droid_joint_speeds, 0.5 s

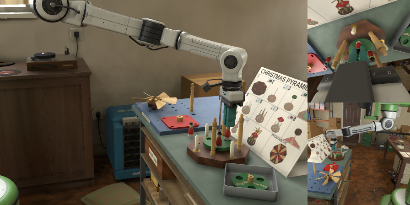R joints -29 74 91 49 -78 -78 -38, 950 -10 118, 1 0 -100, 28 -96 0, 10. Torso joints 437. Base. Camera 752 -1243 571, -5 95 -30, 100 6 1

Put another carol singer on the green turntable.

[0.01, -0.03, 0.00, -0.04, 0.02, 0.02, 0.02, 1.00, 0.000, 0.000, 0.000, 0.000]
